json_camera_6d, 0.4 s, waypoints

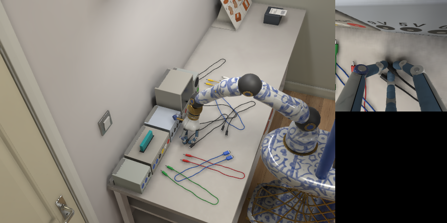R 101 153 1882, -17 83 54, 73 -26 63, 14, tips 0 -17 146, 12 6 147, -13 7 146. Base. Camera 2287, -8 -70 -71
{"arm": {"position": [0.101, 0.153, 1.882], "rotation": [-0.662, -0.501, 0.557, 0.729, -0.257, 0.634], "gripper": 0.014, "thumb": [0.000, -0.017, 0.146], "index": [0.012, 0.006, 0.147], "middle": [-0.013, 0.007, 0.146]}, "base": [0.000, 0.000, 0.000]}

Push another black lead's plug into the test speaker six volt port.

{"arm": {"position": [0.100, 0.153, 1.882], "rotation": [-0.661, -0.501, 0.559, 0.713, -0.186, 0.676], "gripper": 0.000, "thumb": [0.000, -0.011, 0.144], "index": [0.004, 0.002, 0.143], "middle": [-0.005, 0.003, 0.142]}, "base": [0.000, 0.000, 0.000]}
